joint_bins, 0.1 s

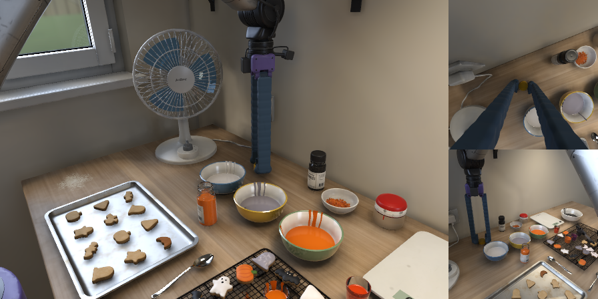R joints 43 36 85 0 60 -149, 587 -516 35, -1 0 -100, -96 -29 0, 37. Torso joints 50. Camera -263 -571 476, 89 17 -43, 16 -99 -5

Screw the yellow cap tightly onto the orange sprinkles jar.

128 126 125 128 132 128 37 128
